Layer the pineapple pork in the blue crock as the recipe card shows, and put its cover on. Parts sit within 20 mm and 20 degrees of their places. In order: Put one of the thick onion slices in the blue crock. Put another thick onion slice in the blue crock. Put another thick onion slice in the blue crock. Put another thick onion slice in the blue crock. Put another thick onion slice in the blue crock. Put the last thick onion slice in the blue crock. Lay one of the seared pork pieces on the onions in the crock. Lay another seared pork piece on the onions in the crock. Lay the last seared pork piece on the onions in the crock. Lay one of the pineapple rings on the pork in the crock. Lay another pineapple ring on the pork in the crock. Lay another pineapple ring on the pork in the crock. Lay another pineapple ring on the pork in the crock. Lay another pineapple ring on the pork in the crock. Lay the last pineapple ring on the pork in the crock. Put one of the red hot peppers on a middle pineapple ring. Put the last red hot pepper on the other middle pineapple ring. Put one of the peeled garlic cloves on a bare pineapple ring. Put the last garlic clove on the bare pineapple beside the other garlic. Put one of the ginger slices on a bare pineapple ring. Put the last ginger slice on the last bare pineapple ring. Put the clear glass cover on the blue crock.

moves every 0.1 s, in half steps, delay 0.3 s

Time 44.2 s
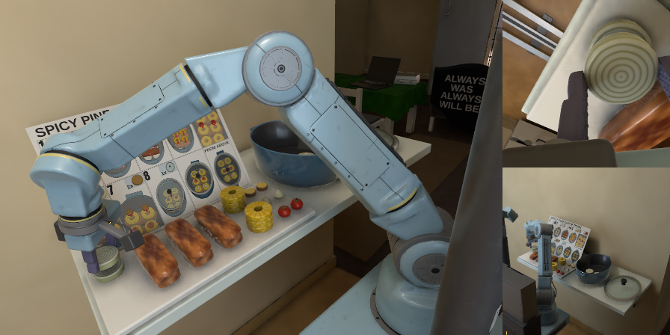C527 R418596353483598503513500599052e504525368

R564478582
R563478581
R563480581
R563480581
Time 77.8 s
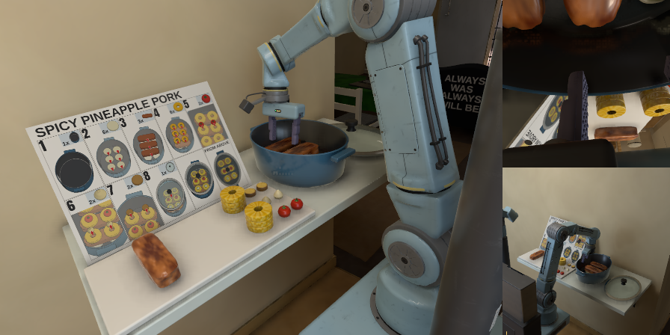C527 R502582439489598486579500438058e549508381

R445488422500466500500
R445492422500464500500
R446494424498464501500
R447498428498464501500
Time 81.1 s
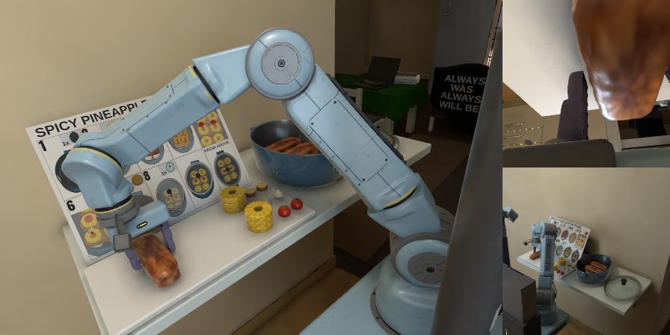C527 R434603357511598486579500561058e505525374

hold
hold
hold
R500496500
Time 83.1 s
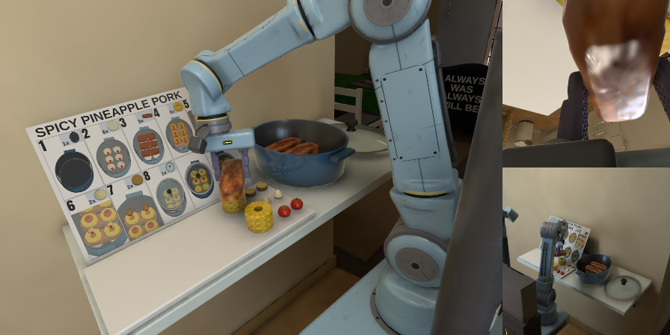C527 R475581394499598482600500496047e544507370

R563476563500536500500
R565480566499538498500
R565488566501536497500
R570492571502536499500
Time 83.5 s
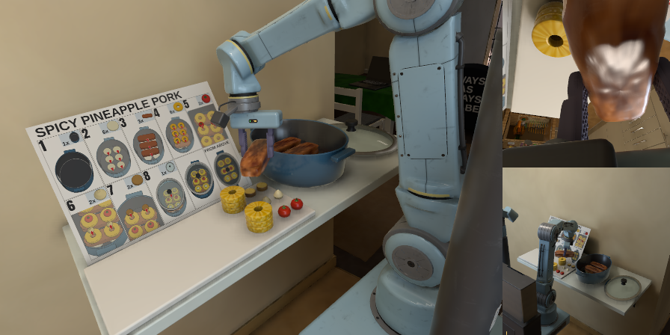C527 R489575408494598484595501468047e553506367

R573498574500536500500
R574506575500536500500
R574510575500534500500
R576512575499532498500
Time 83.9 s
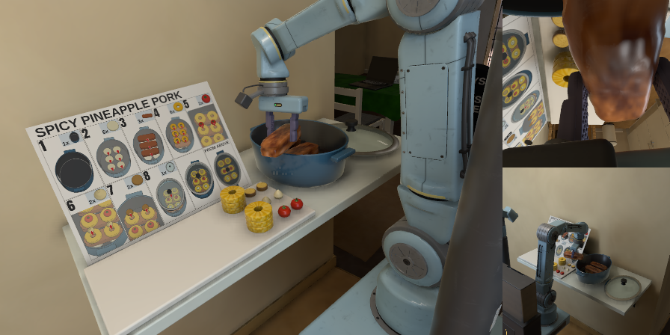C527 R505573422490598486582501443047e557505366

R564512565499524498500
R548508548502518499500
R526504527
R509500509
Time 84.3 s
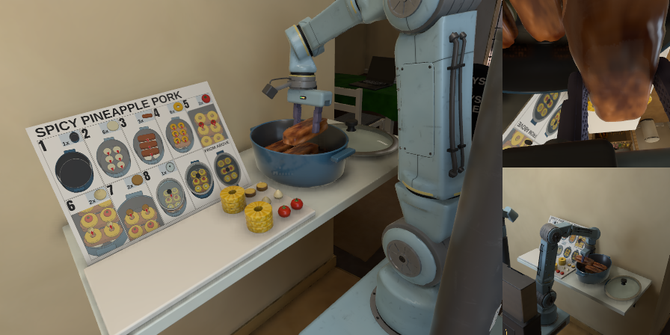C527 R521575438487598488566500425047e558505370

hold
hold
R499524498
R499552498
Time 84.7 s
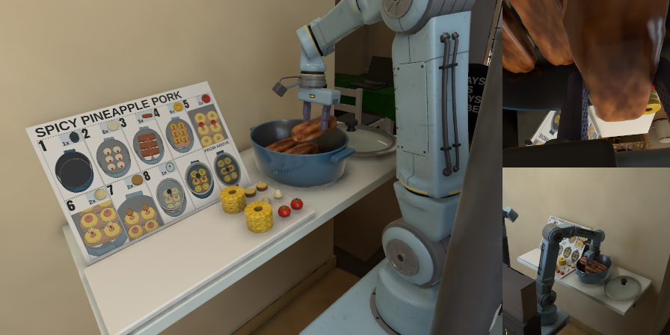C527 R527576443486599490561500421047e558506373

R499570498
R499576498
R500570500
R500554500
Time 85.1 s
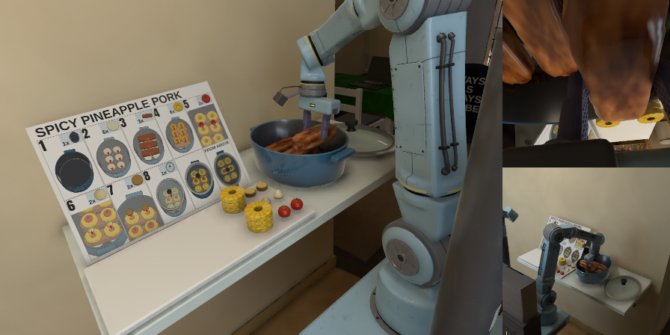C527 R526584443486599490561501421047e557506374

R502538499
R502526499
R500512500
hold
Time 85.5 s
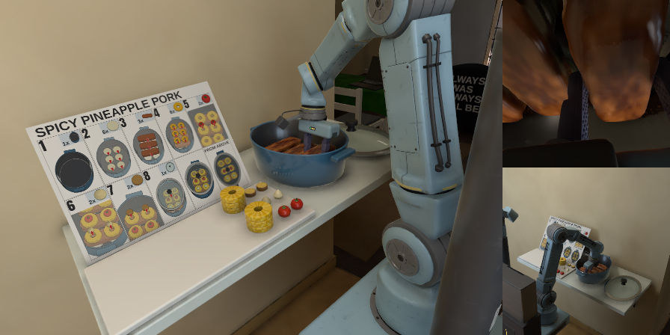C527 R526598443486599490562501421047e555507380

hold
R500500500500500500511
hold
hold
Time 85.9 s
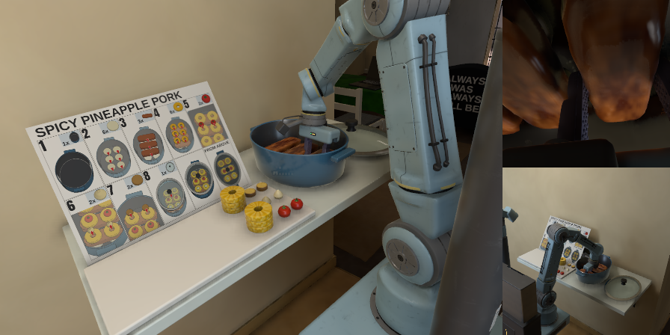C527 R526601443486599490562500421047e554508381

hold
R500486500
R499460503
R493436495500492500500
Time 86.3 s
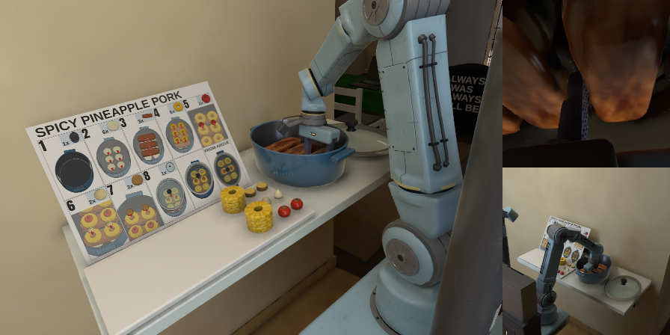C527 R526601443486599490562500421058e554508381

R485426478500476500500
R476434460500464500500
R470454448500462500500
R466474443498462501500
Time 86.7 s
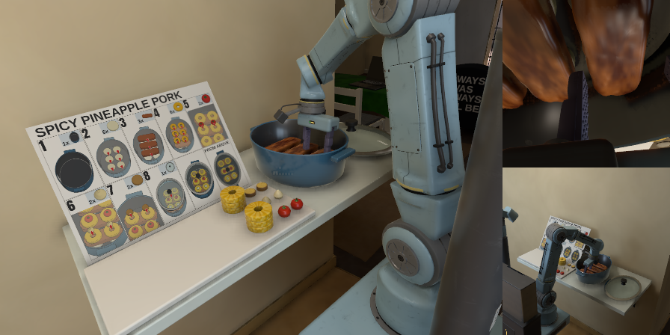C527 R525591442487599489565500424058e555507378

R465484441498462501500
R465490441500462500500
R468494442500462500500
R469496444500462500500
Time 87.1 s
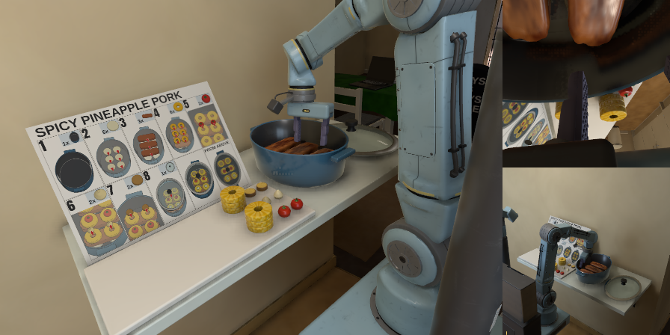C527 R518582431490598485584500446058e558505370

R470494446500462500500
R470494448500462500500
R470496448500462500500
R470496448500462500500
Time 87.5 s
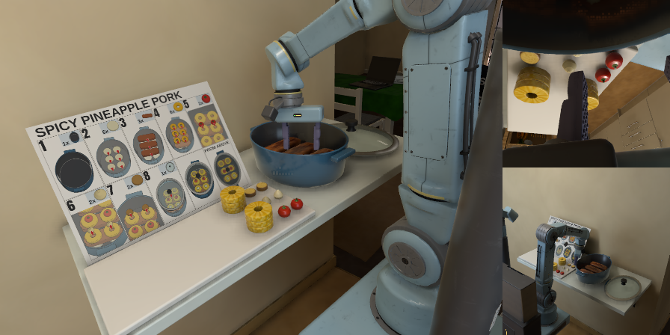C527 R511580418495599484596500473058e559505364

R470496448500462500500
R468498447497462499500
R467500445498462501500
R467502445500462500500
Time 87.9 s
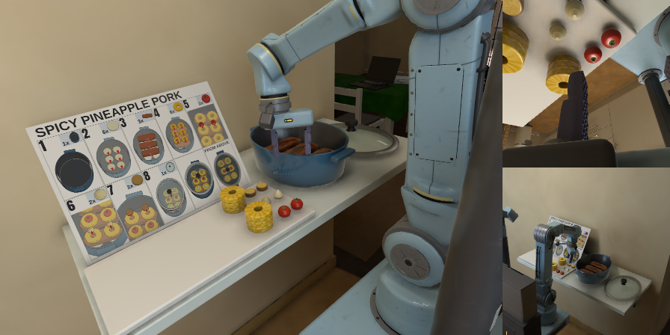C527 R504579407500599483600500502058e560505361

R468504442500462500500
R464508440500462500500
R463512436500462500500
R463512436500464500500
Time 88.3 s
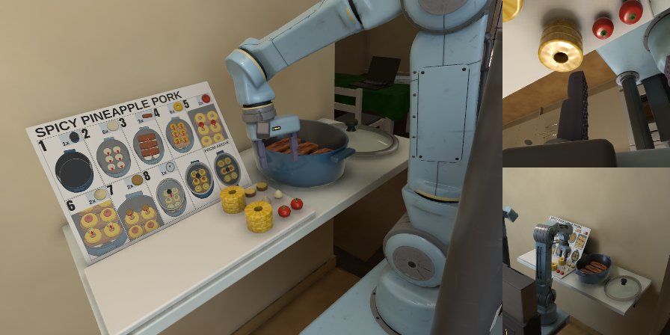C527 R496579395505599484595500531058e559505360

R464514440498470501500
R475510457498480501500
R489506481500490500500
R498502496
